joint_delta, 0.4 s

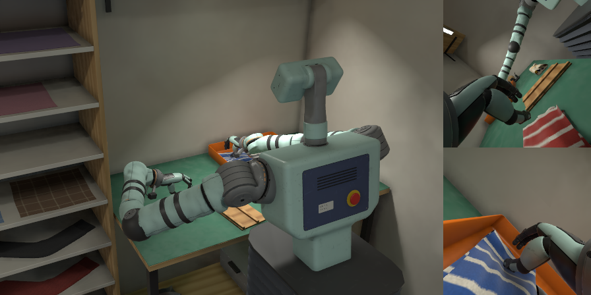R joints 74 22 -63 29 9 -20 80, 797 -161 29, 49 3 -87, 87 5 49, 31, tips 13 18 104, 18 62 105, 4 62 105. L joints 36 57 -25 90 148 -82 -54, 478 206 91, 0 -48 -88, 0 88 -48, 30, tips 13 -18 105, 18 -60 106, 4 -60 105. Torso joints 195. Base. Camera -892 842 1013, 78 -44 -44, -49 -87 2

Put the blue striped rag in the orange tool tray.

R499506500513506492498501t500499500i500500500m500500500 Lt500500500i500500500m500500500 B500500500
